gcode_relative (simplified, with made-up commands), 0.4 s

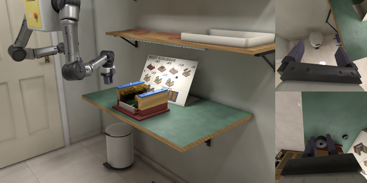R 289 -184 137, 0 0 -100, 93 36 0, 31. L 318 288 205, 72 -26 -65, -35 -94 0, 92. Base. Camera -617 -1698 638, 57 76 -31, 79 -61 -3

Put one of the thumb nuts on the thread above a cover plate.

T1 G91 G1 X34.6 Y-75.8 Z28.9 A-0.1 B0.1 C12.1 S19.9
